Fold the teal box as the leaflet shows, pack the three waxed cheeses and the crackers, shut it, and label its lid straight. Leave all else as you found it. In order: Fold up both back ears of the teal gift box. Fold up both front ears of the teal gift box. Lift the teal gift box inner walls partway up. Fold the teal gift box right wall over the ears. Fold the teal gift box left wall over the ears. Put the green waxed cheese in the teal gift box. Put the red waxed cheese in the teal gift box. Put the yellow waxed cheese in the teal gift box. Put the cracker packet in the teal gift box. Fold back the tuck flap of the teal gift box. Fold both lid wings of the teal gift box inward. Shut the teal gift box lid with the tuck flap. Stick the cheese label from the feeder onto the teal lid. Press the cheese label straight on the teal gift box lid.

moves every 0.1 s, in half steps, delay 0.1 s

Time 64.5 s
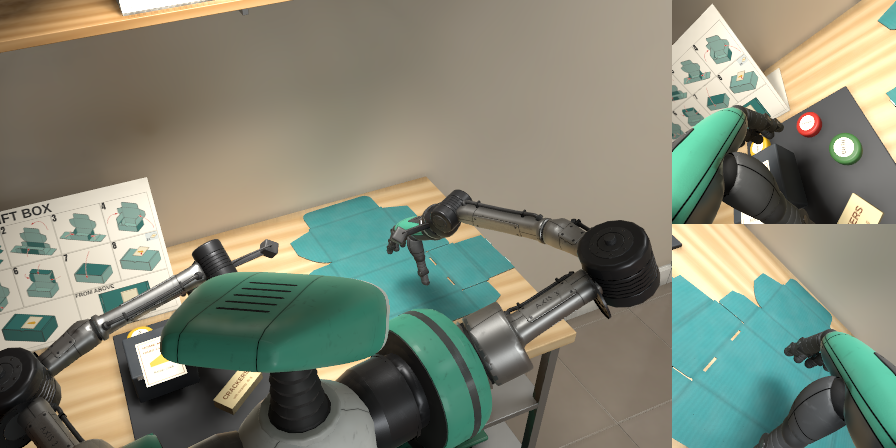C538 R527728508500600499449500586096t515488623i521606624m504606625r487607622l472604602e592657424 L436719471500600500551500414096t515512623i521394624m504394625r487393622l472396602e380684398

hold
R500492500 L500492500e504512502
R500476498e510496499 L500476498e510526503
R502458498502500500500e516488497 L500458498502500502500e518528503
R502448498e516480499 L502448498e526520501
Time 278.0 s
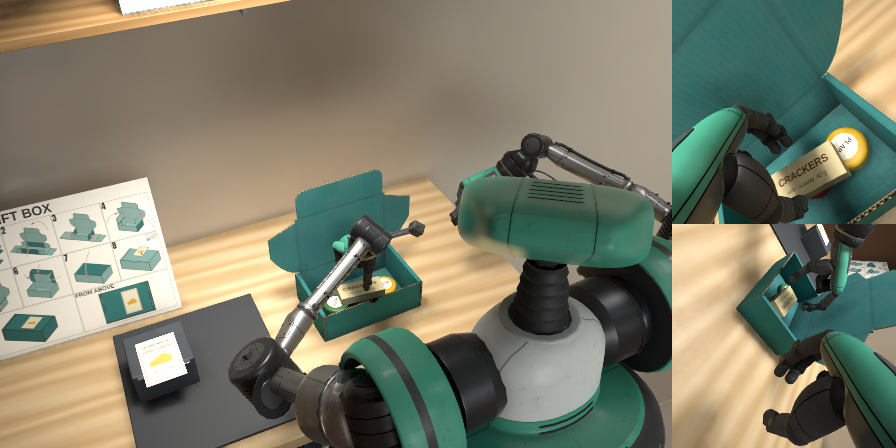C538 R565727541485594530410499456036t515521625i523572625m506573625r490540566l478539560e650689481 L505739516500600502531501405056t515489624i524418626m506418626r490458558l478460553e463709422

hold
Lr500500502l500500502
R498498500500502500500 L492498498
R492490500498514504500 L461496478r500500502
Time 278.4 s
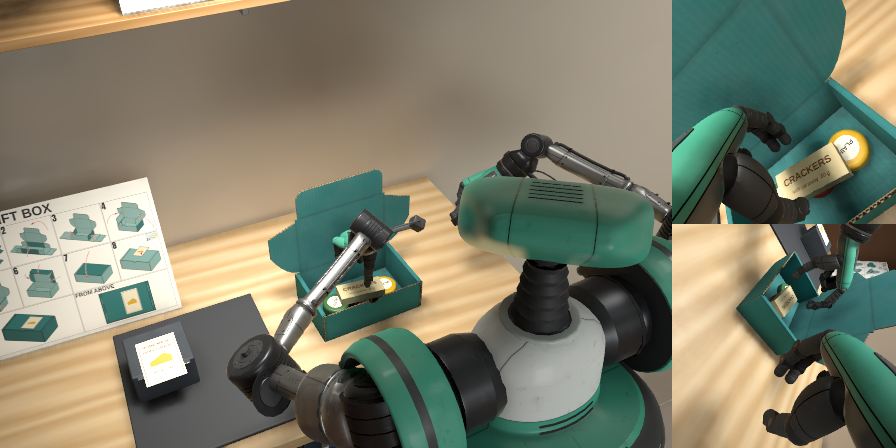C538 R565727541485594530410499456036t515521625i523572625m506573625r490540566l478539560e650689481 L505738516500600501530501405059t515491624i524416626m506416626r490459562l478461557e463707422

R486480497496528506500 L426492456r500500502l501500502
R480474497494536508500 L403492442r500500502
R478474497494538508500 L401490442r500500502
R480476499494538508500 L405490445l500500501
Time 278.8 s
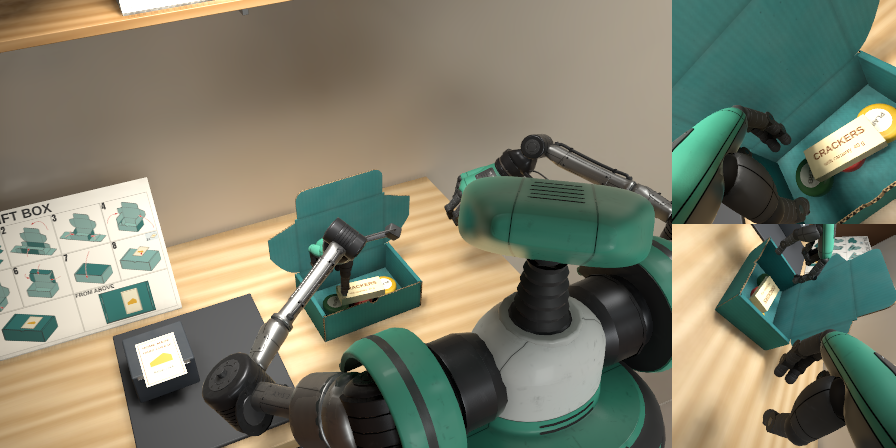C538 R562723541487595530403495475036t515521625i523572625m506573625r490540566l478539560e652688480 L490737507500600502531501405059t515491624i524416626m506416626r490459564l479461559e455707413

R482476499494538508500 L411488451500498500500r500501501e452478425
R482476499493538510500 L424488460504492496500e460478432
R482476499493538510500 L438484470509488490500
R482476497492538508500 L455482481511484487500
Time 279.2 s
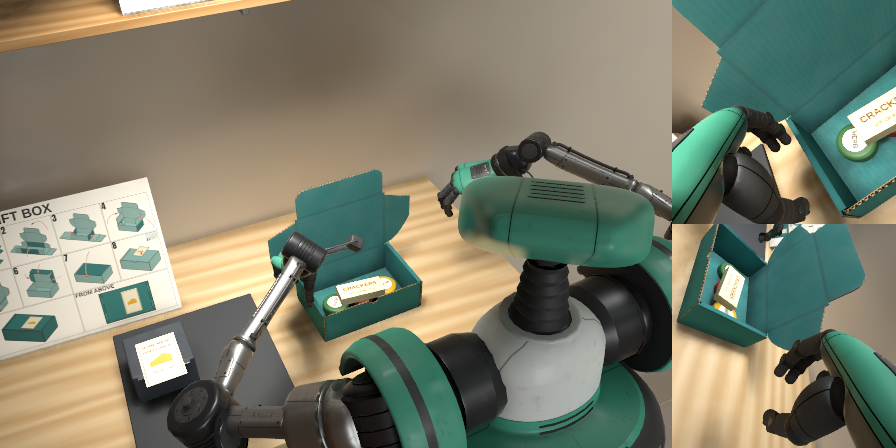C538 R558719541489595528401488502036t515521625i523572625m506573625r490540566l478539560e653687479 L473734498502600504534503406059t515491624i524416626m506416626r490460566l478461560e445704397

R480474497492538508500 L468476492515480483500
R480476499494538508500 L480478499517478479500
R480476499494538508500 L484476503521476479500
R482476499494538508500 L484478503521474479500
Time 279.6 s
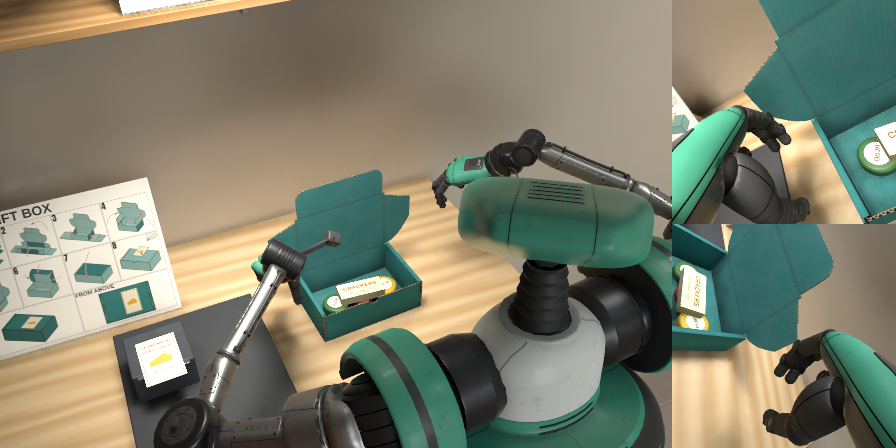C538 R555714540492596525405484529036t515521625i523572625m506573625r490540566l478539560e653686480 L467730497513598516547508412059t515491624i524416626m506416626r490460566l478461560e442703389

R480476499494538508500e487494511 L484478503521474479500
R480476499494538508500 L486476503519476479500
R480474499494538508500 L486476503519476479500
R482476499492538508500 L486478503519476479500
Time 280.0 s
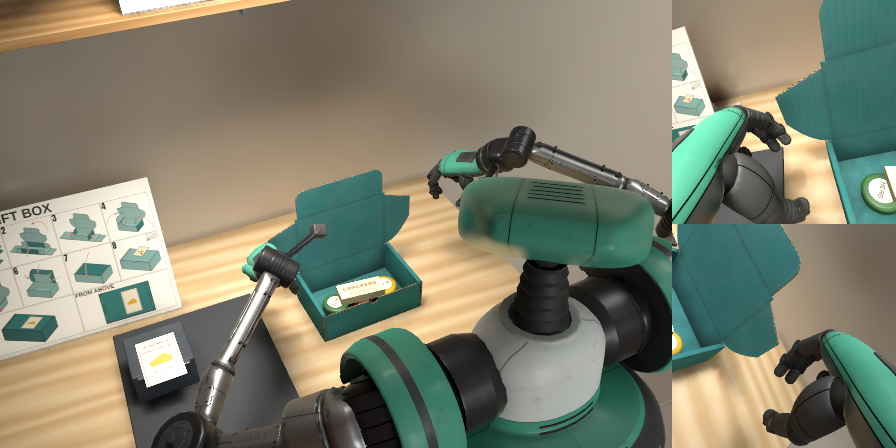C538 R551709540493597523417482553036t515521625i523572625m506573625r490540566l478539560e650685482 L464725498523592533564512424059t515491624i524416626m506416626r490460566l478461560e442704384

R482476497492536508500 L486478505521474479500
R482476497494536508500 L486478503521474479500
R480474499494538508500 L488478503521476477500
R476474499494536508500 L488478503521476479500
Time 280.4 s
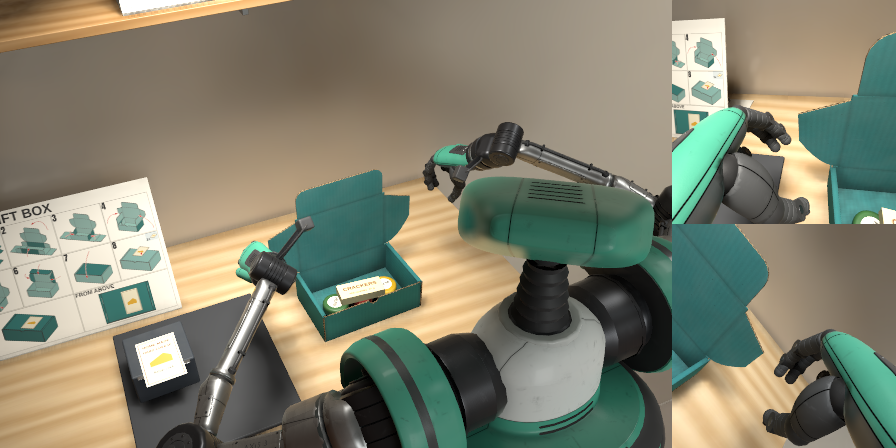C538 R547704539493598519435481574036t515521625i523572625m506573625r490540566l478539560e645686485 L461720500528582551578511439059t515491624i524416626m506416626r490460566l478461560e442706380

R470472496496534508500 L486478505521474479500
R456470496498526506500 L488478505521474479500
R440464495502520506500 L488478503519476477500
R422458494506512506500e422484530 L488478503519476479500
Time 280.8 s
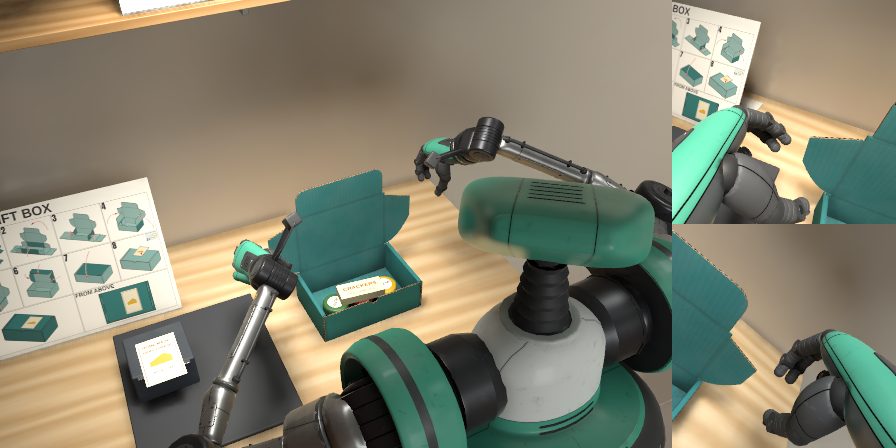C538 R540698539492598517454481587036t515521625i523572625m506573625r490540566l478539560e635686490 L458715501529568567589507455059t515491624i524416626m506416626r490460566l478461560e444709378

R410454491510506505500 L488480503519476481500
R402454488512500505500 L494488504513484487500
R399458486512500505500
R397464486512500505500
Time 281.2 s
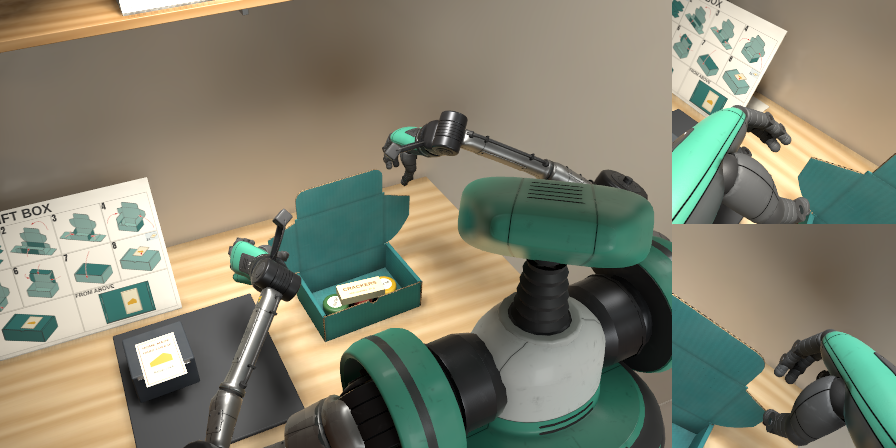C538 R521689537489596524458474587036t515521625i523572625m506573625r490540566l478539560e618683495 L456712502526557578595500468059t515491624i524416626m506416626r490460566l478461560e446713378

R395472486510500505500
R393484484508500504500e408482497 L500500498
R397494482508500504500e414482491 Le496494496
R433498486
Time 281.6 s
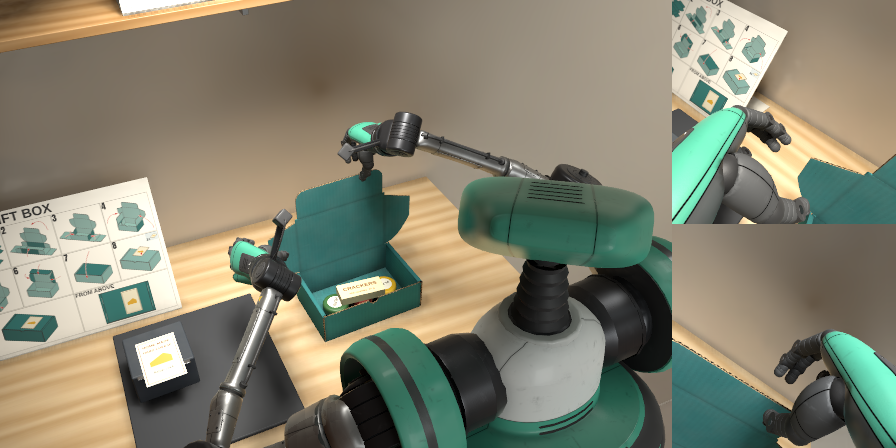C538 R500684534487595529459468585036t515521625i523572625m506573625r490540566l478539560e599679496 L456712502526558578595500468059t515491624i524416626m506416626r490460566l478461560e446713378

L500498500
R500500500
hold
hold
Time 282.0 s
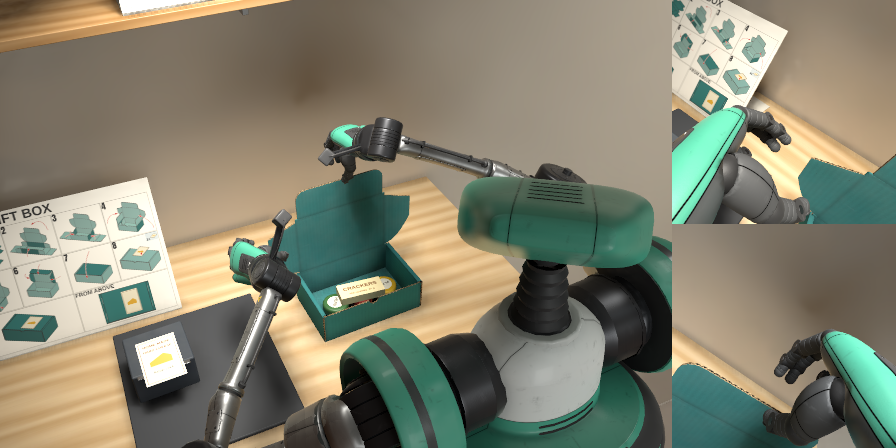C538 R494684532486594531459466585036t515521625i523572625m506573625r490540566l478539560e591678495 L456712502526558578595500468059t515491624i524416626m506416626r490460566l478461560e446712378

hold
R498520500t500506500i500496500m500495500
R498540500500498500500
R498554500i500496500m500495500
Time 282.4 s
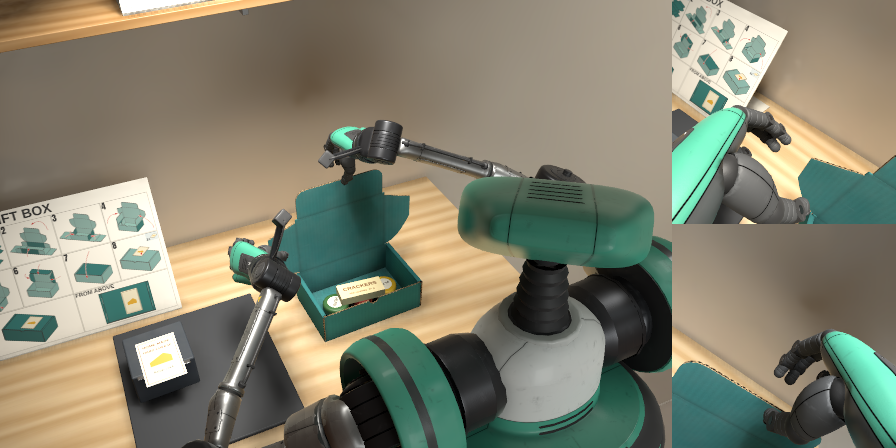C538 R493687532486594531459466585031t515524625i523570625m506570626r490540566l478539560e592678495 L456712502526557578595500468059t515491624i524416626m506416626r490460566l478461560e446712378

R498548500t500503499i500499500m500498499
R498532498t501510497i500496499m500495498r500500498l501500498
Rt500501500i501500500m500499500r500500501l501500500
Rt500504499i500498500m500498500r500500499l501500499
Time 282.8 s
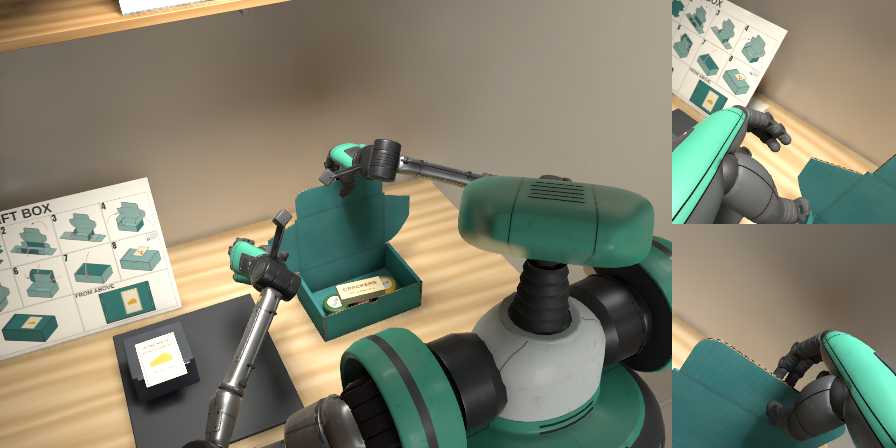C538 R493695532485594531459466584018t516532623i523566625m506565624r490540565l479539559e593683494 L456712502526558577595500468059t515491624i524416626m506416626r490460566l478461560e446712378

R502498500t500508498i499496499m500496499r500500497l500500498
Rt499496501i500499501m500501501r500500501l500500501
Rr500500502l500500501
Ri501502501m500503501
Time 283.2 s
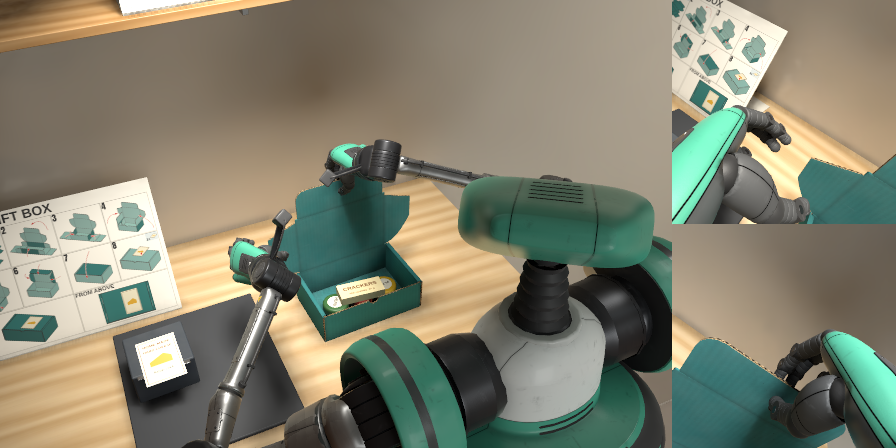C538 R493695532485594531459466584017t515533623i523565625m506564625r490540565l479539559e593683494 L456712502526558578595500468059t515491624i524416626m506416626r490460566l478461560e446712378

R500498500
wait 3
Rt501506500i500494500m500495500
R500500500
R500502500t500506500i500493500m500495500
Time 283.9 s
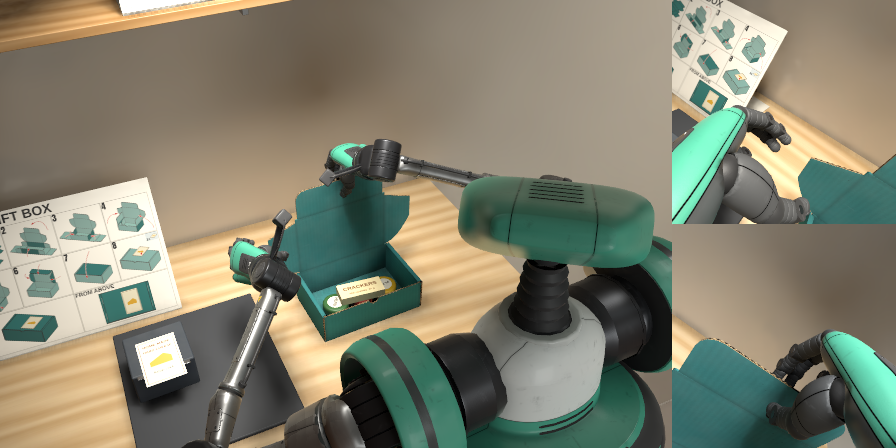C538 R493695532485594531459466584018t515531625i524563626m506563625r490540566l479539559e593683494 L456712502526558578595500468059t515491624i524416626m506416626r490460566l478461560e446712378

Rt500505500i500493500m500495500
Rt500504500i500493500m500495500
Rt500505500i499493499m500495500
Rt500505500m500495500
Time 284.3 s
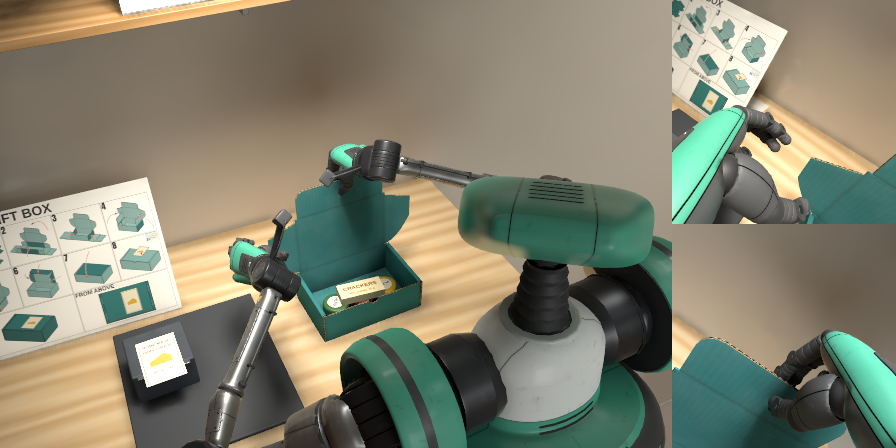C538 R493695532485594531459466584004t515536625i524554626m506557625r490540566l479539559e593683494 L456712502526558578595500468059t515491624i524416626m506416626r490460566l478461560e446712378

Rt500500499i500498500m500495500
Rt500505498i499496499m500499499
Rt501513495i498492497m500496497r500500498l500500498
Rt502521493i497490496m499494496r500500497l501500497
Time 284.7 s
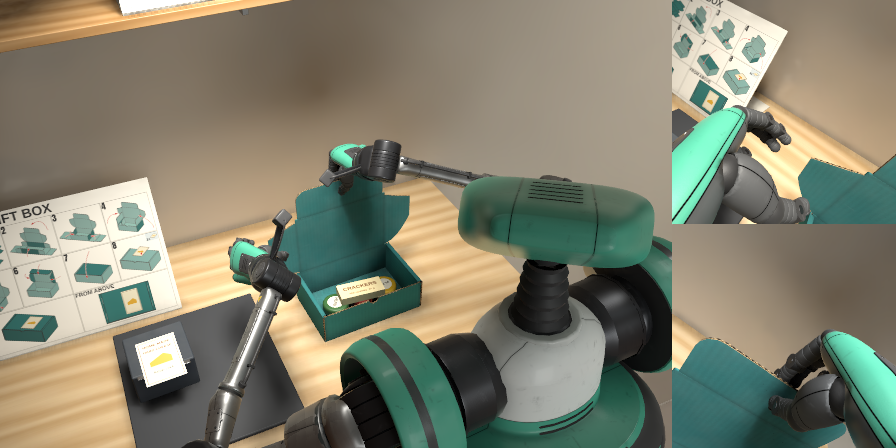C538 R493695532485594531459466584001t515537624i524552626m506553625r490540566l479539559e593683494 L456712502526558578595500468059t515491624i524416626m506416626r490460566l478461560e446712378

Rt502521492i497490496m499493496r500500497
Rr500500497l501501497
Ri498489495r500500497
R502500500r500500497l500500498
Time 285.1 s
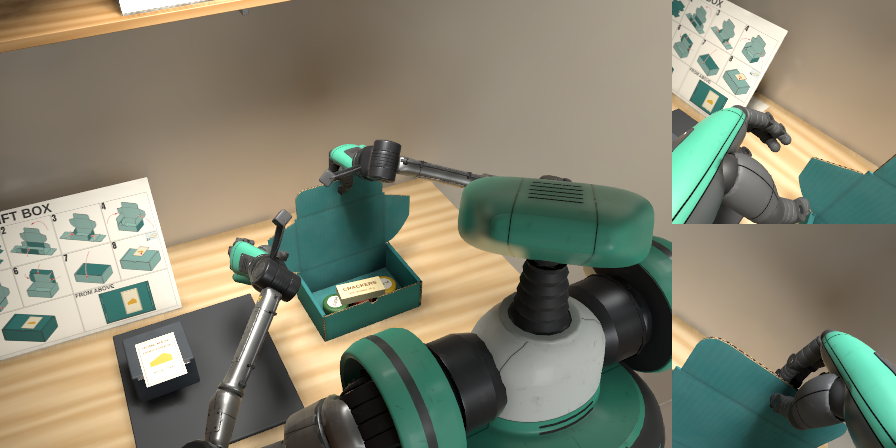C538 R493695532485594531459466585000t515539624i523552626m506553625r490540562l479540555e593683494 L456712502526558578595500468059t515491624i524416626m506416626r490460566l478461560e446712378

Rr500500497l500500498
hold
Rr500501498l500501498
hold
R502500496508500502500
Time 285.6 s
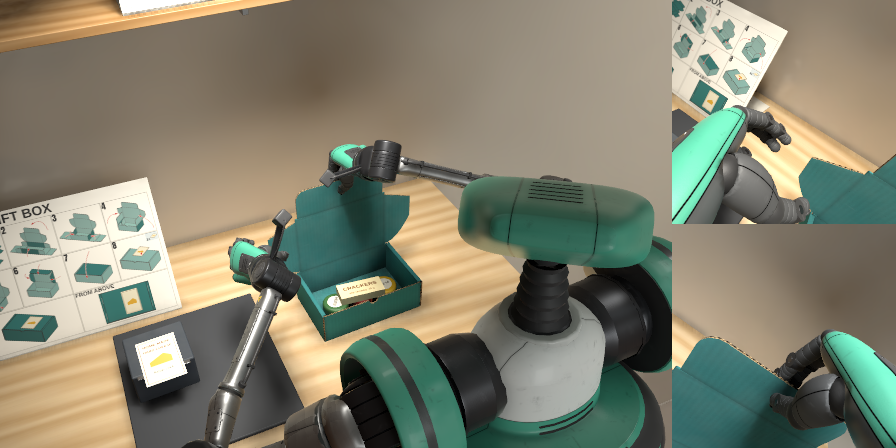C538 R493695532485594531459466584000t515539624i524552626m506553625r490540558l479540553e593684494 L456712502526558578595500468059t515491624i524416626m506416626r490460566l478461560e446712378

R507504486520500509500r500501499l500501499
R509506478527500514500
R511508477531500514500
R511514479533500514500i496488495r499501499e532520500
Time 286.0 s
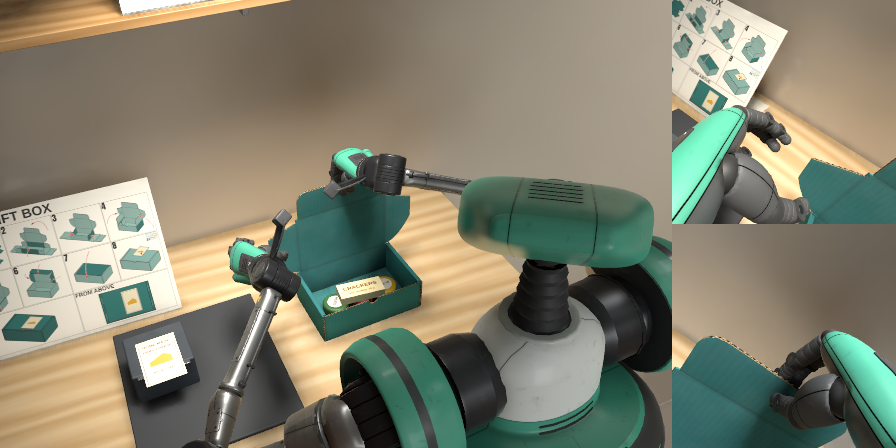C538 R494695531480589541461455580000t515539624i524552626m506553625r490542557l478541551e597686495 L456712502526557578595500468059t515491624i524416626m506416626r490460566l478461560e446712378

R509520480533500516500
R509524484531500516500
R509530486531500514500
R507536490531500514500
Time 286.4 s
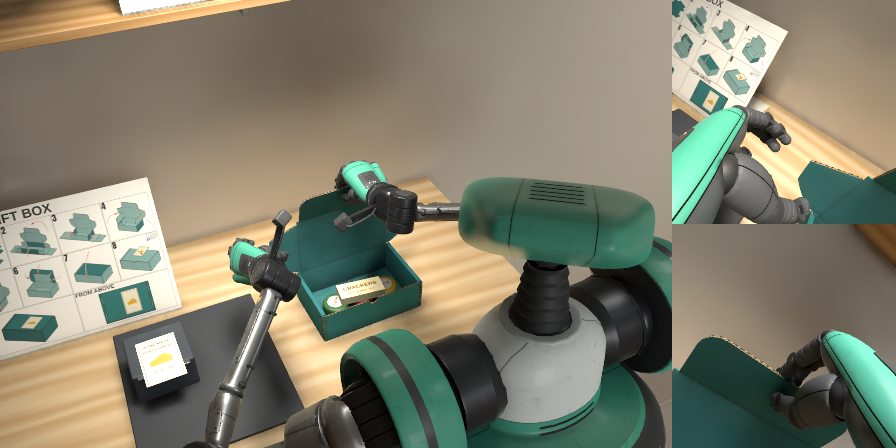C538 R496696527471575560468434567000t515540624i523553626m506554625r490542556l478542551e602691494 L456712502526557578595500468059t515491624i524416626m506416626r490460566l478461560e446712378

R504542494531500514500
R502546498531500512500t502515494i497485494m500491495r500501499
R502548500531500512500e507528490
R500550504531500514500t502513495i497483493m499489495e501526490
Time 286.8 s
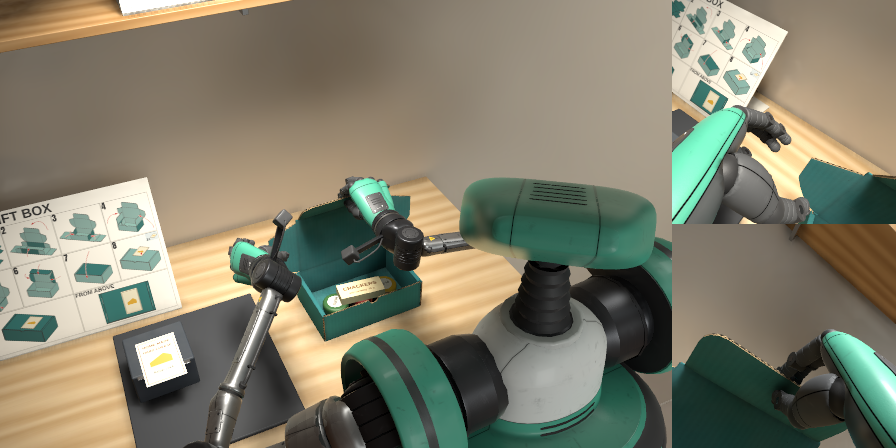C538 R497700524464556575476417550000t515543623i524555626m506556625r490543556l478542551e605697493 L456712502526557578595500468059t515491624i524416626m506416626r490460566l478461560e446712378

R500550506531500514500
R498542504524500509500
R498528502512500505500t501517493i494487494m499492496
hold
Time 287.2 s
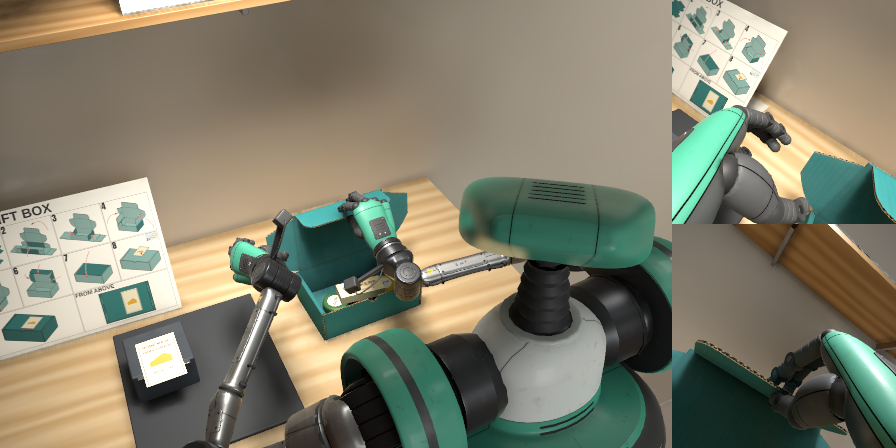C538 R497706525459535584485406532000t516539624i527553626m506553624r490543556l478542551e605702491 L456712502526558578595500468059t515491624i524416626m506416626r490460566l478461560e446712378

hold
hold
hold
R500494502490500493500t501509497i498493498m500496499
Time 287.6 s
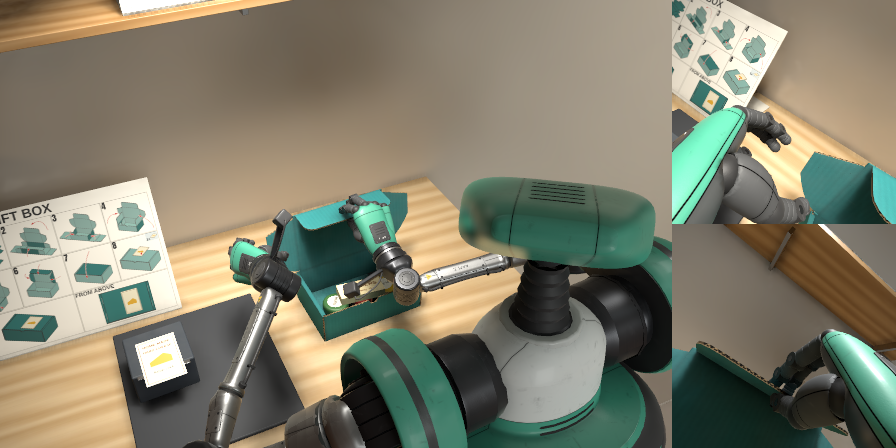C538 R497707525459533585486406530000t515540624i524553626m506553624r490543556l478542551e605703490 L456712502526557578595500468059t515491624i524416626m506416626r490460566l478461560e446712378

R500480500482500491500t500499500i500499500m500499500
R500464500475500487500i500501500m500501500
R502454496469500484500t500498500i500501500m500502500e503466514
R511434477467500484500t500498500i500502500m500502500e503458516
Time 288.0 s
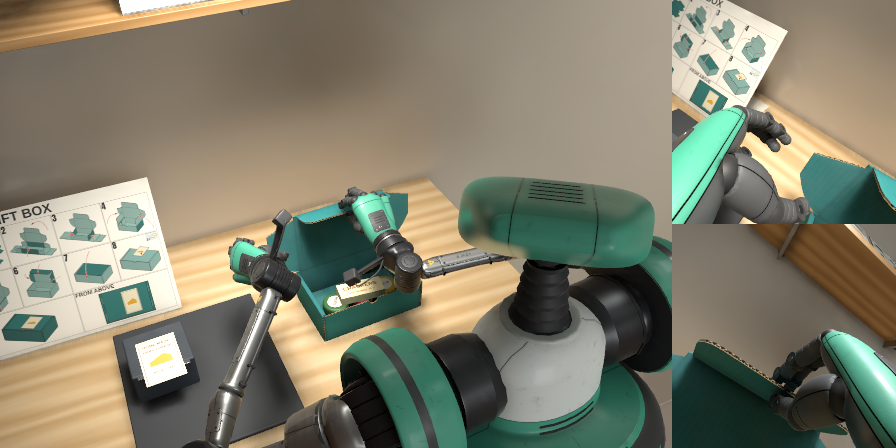C538 R497702524461546580480411541002t515538624i524555626m506555625r490543556l478542551e606700491 L456712502526558578595500468059t515491624i524416626m506416626r490460566l478461560e446712378

R518426457471500486500t500497500i500503500m500503500e501460514
R516446463t500492500i500511500m500508500r500498504l500499502
R507478484494500498500t500487500i500516500m500514500r500499504l501498505
Rt500483500i499516499m500517500r500500505l500499504
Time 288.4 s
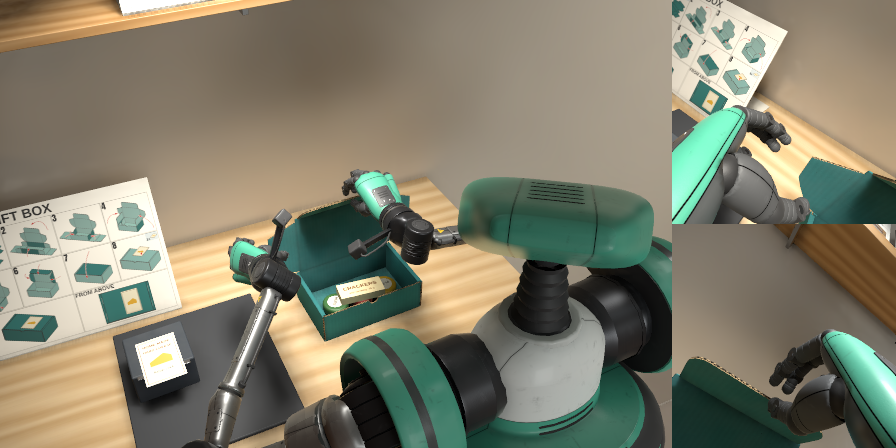C538 R500692518466561571473421555015t515532624i524562626m506561625r490542558l478541552e606693494 L456712502526557578595500468059t515491624i524416626m506416626r490460566l478461560e446712378

Ri499511499r500499504
R500500500r500500503l500500502
Ri500502500r500500502
Rr500500502l501500502
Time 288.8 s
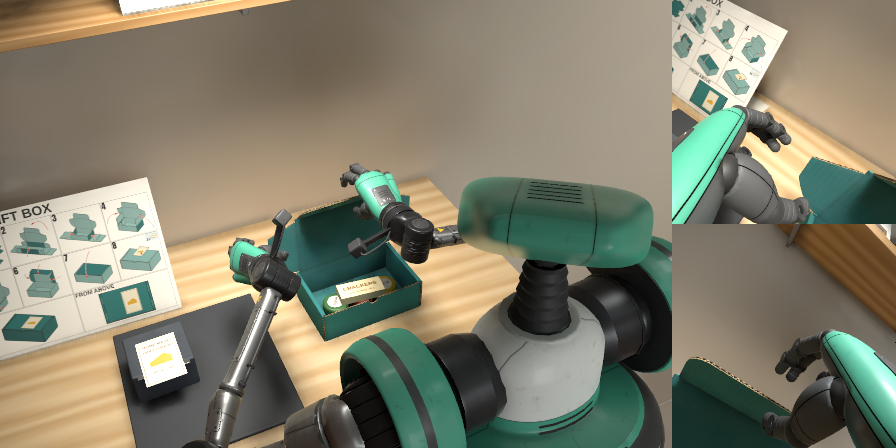C538 R500692518465561571473421555043t515518624i523576625m506576625r490541563l478540556e606693494 L456712502526558577595500468059t515491624i524416626m506416626r490460566l478461560e446712378

R524500509496496498500r500500502 L500500500t500495500i500505500m500505500
R563502526490488493500l500500502 L498502502
R596504538486480491500r500499501e635476488 L500504504t500495500i500505500m500505500
R608504538484478491500r500499501e650464474 Lt500496500i500504500m500504500
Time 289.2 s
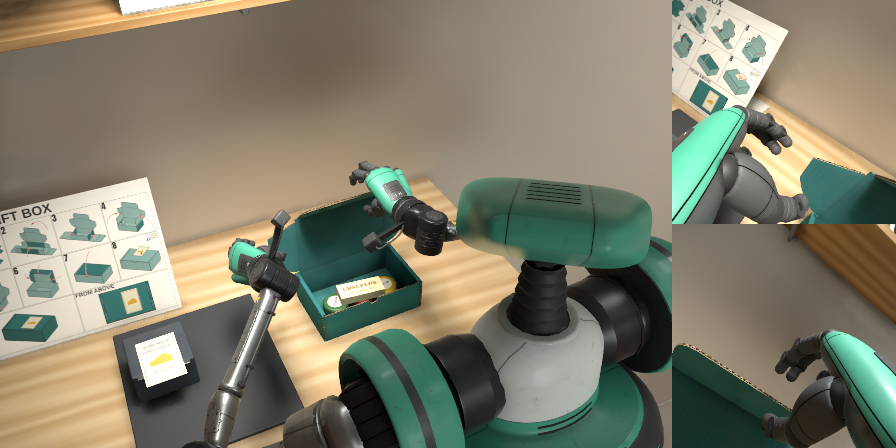C538 R507692521464565567468424557044t515517624i524576625m506576625r490541565l478540559e613693494 L455712502526557578595500468051t515487624i524421626m506420626r490460566l478461560e446712378

R606504536484478493500l501499501e641460460 Lt500496500
R596502534484482495500e627462451 Lt501488498i499507499m500507498r500499498l501499498
R582506531484486499500e601466450 L498500498t500499500i500501500m500501500r500500501l501500500
R566508530482492503500 Li500498500m500498500r500500501
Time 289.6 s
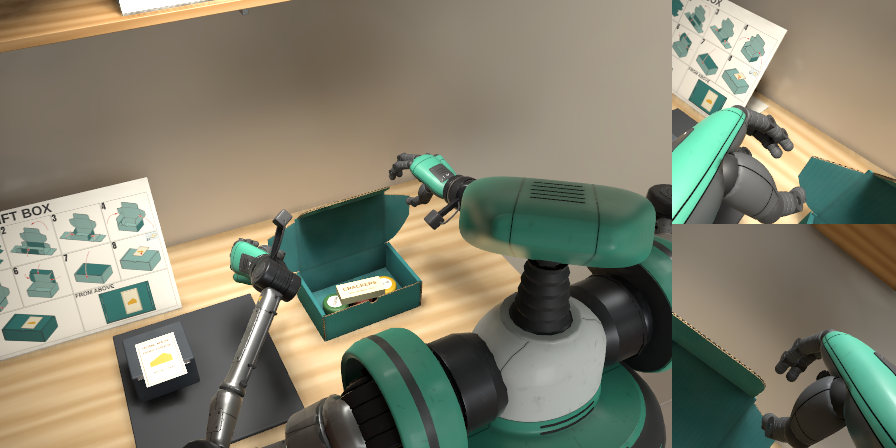C538 R528694528458573554456432559044t515517624i524576625m506576625r490540566l479539560e642685487 L456712502526558578595500468036t516478624i523427625m506427625r490460565l479461559e446712378

R549512525479500509500 Ll500500501
R529516522477508517500 Lm500499500
R515518517477514521500
R509518515477518523500
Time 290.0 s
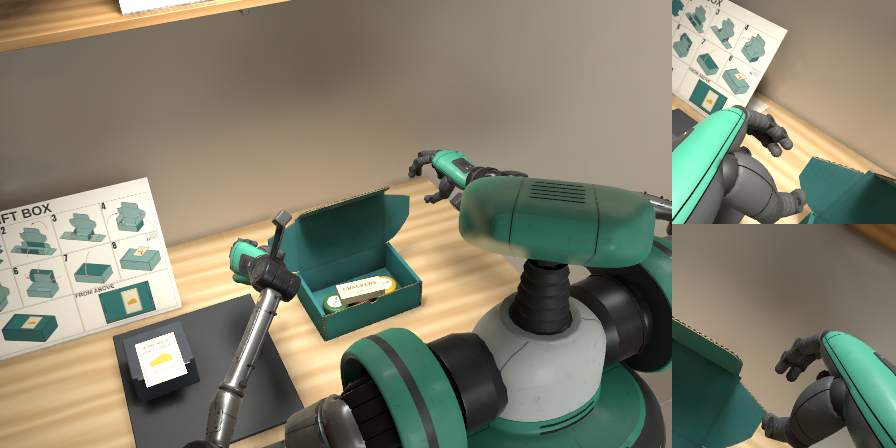C538 R536697533453577543462438569044t515517624i524576625m506576625r490540566l479539560e653682480 L456712502526558578595500468044t515482624i524423625m506423625r490460566l479461560e446712378

R507516514477518523500
R507518514477518523500
R507518514477518523500
R507518512477518523500
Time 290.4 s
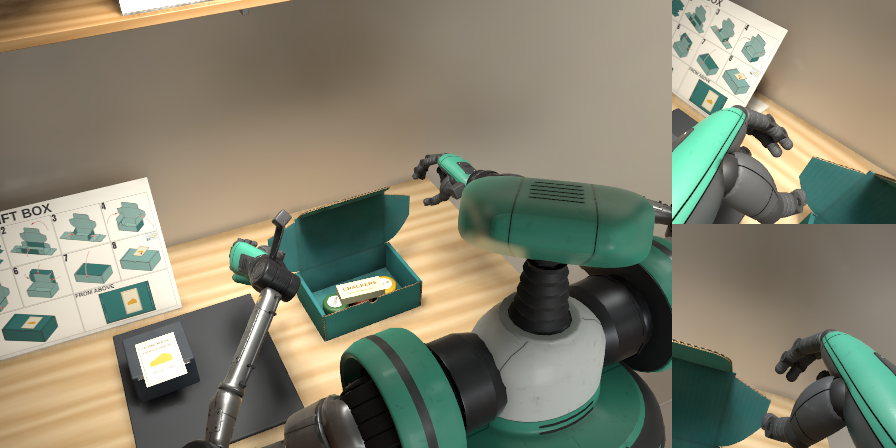C538 R537700536446576537481447582044t515517624i524576625m506576625r490540566l479539560e653684480 L456712502526558578595500468044t515483624i524423625m506424625r490460566l479461560e446712378

R507518512477518523500
R507516512477518523500
R507518514477518523500
R507518514477518523500
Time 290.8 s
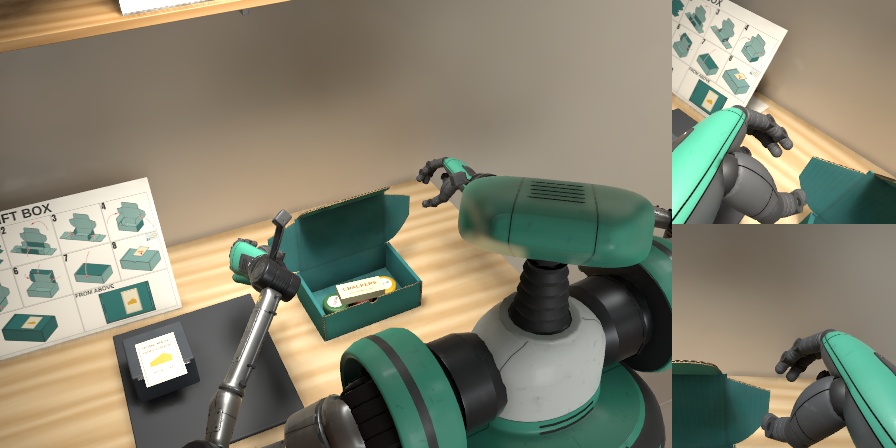C538 R539704538438572531500460592044t515517624i524576625m506576625r490540566l479539560e652687480 L456712502526558578595500468044t515483624i524423625m506424625r490460566l479461560e446712378

R507518512477518523500
R507518512479518523500e500504500
R507520512479516523500
R507518512477516525500
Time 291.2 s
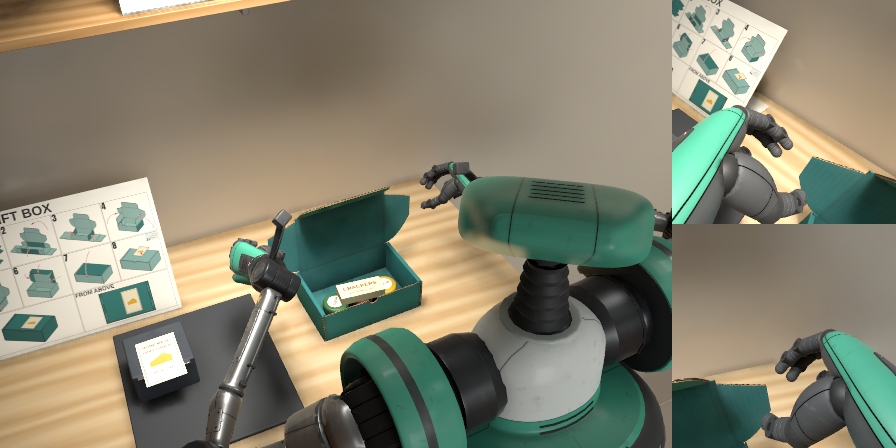C538 R540707541431566528517477596044t515517624i524576625m506576625r490540566l479539560e651688480 L456712502526558578595500468044t515483624i524423625m506424625r490460566l479461560e446712378

R507518512477518525500
R507518512477518523500
R505516510481514517500
hold
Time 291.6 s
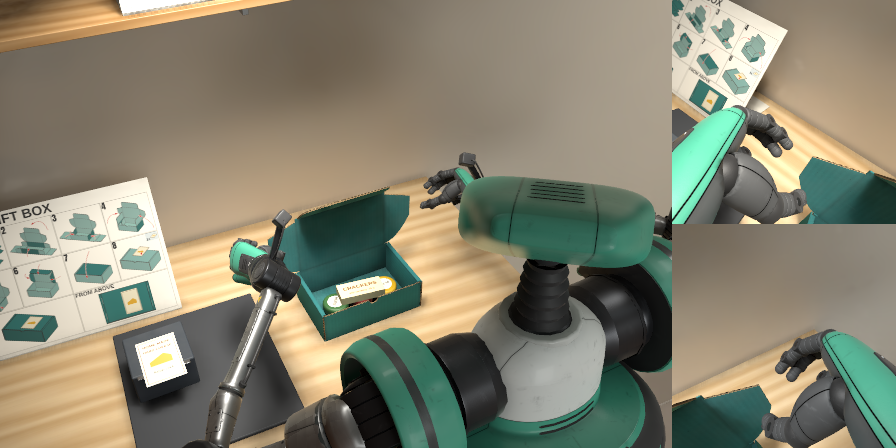C538 R541711543423559526531497595044t515517624i524576625m506576625r490540566l479539560e651690480 L456712502526558578595500468044t515483624i524423625m506424625r490460566l479461560e446712378

R502502500498502502500
hold
hold
R500498500500500500500
R496502502 L500502504
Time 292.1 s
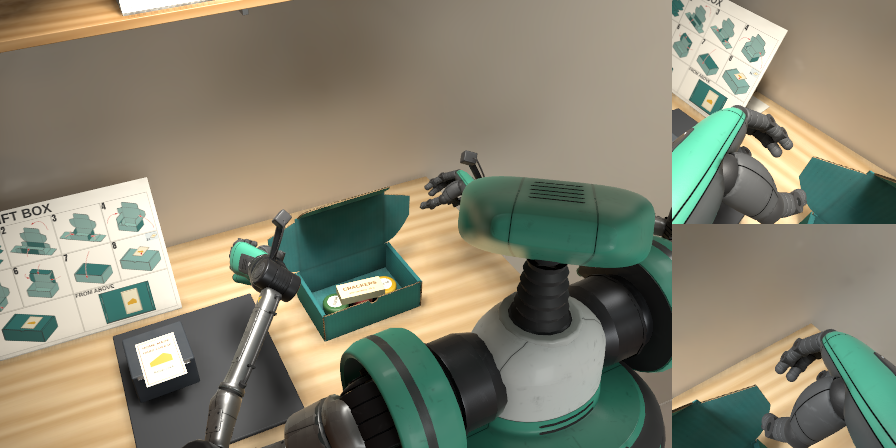C538 R541712544423558527532500595044t515517624i524576625m506576625r490540566l479539560e651691480 L456712502526558578595500468044t515483624i524423625m506424625r490460566l479461560e446712378

R475516511 L505516526
R455530519 L511530549
R451534521 L513534553
R459530518 L512528543
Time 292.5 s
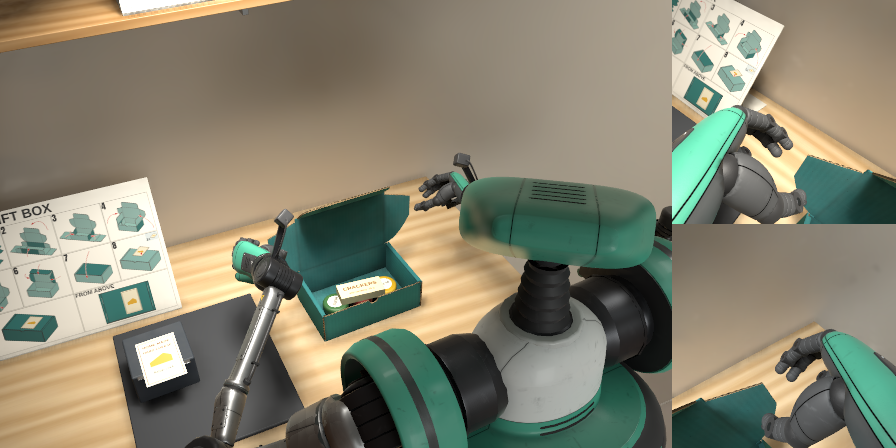C538 R537714545423558526532500595044t515517624i524576625m506576625r490540566l479539560e646694482 L457716507526558577595500468044t515483624i524423625m506424625r490460566l479461560e448715383

R465526512 L512524533502498500500
R469522510e469512512 L512522529
R482514505 L507514518
hold
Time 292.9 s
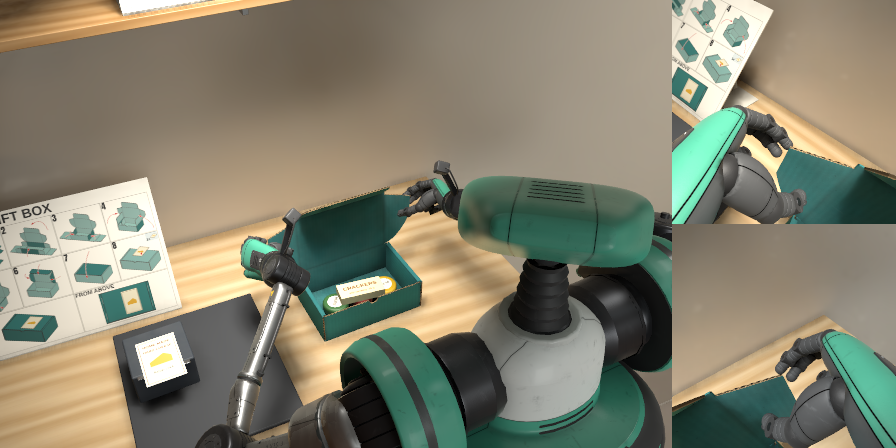C538 R529720548423558526532500595044t515517624i524576625m506576625r490540566l479539560e639698485 L459721515526557578595500468044t515483624i524423625m506424625r490460566l479461560e452719389

R500500500
hold
hold
L500500500
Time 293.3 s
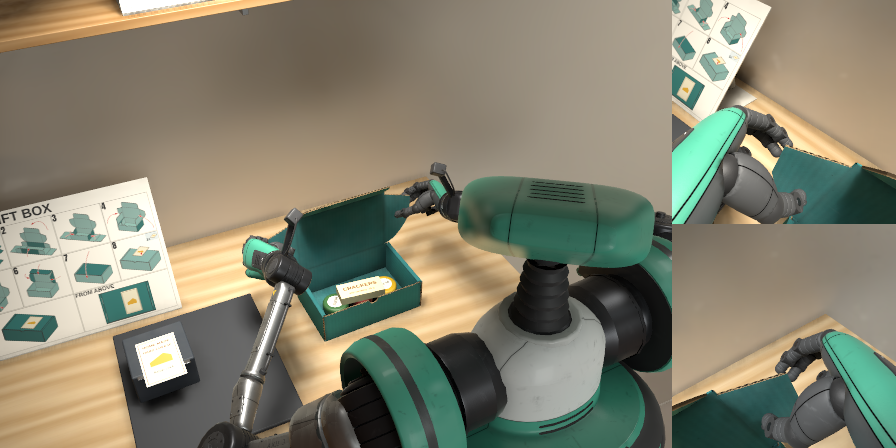C538 R528721549423558527532500595044t515517624i524576625m506576625r490540566l479539560e638698485 L460722516526557578595500468044t515483624i524423625m506424625r490460566l479461560e453719390

Rt500506500i500495500m500495500 L500500500t500494500i500505500m500505500
R500500498t500511500i500489500m500490500 L502500498t500488500i500511500m500511500
R500498496t500511500i500488500m500489500 L502500496t500488500i500512500m500512500
R502498494t500502500i500499500m500499500 L502500496t500496499i500502499m500502499
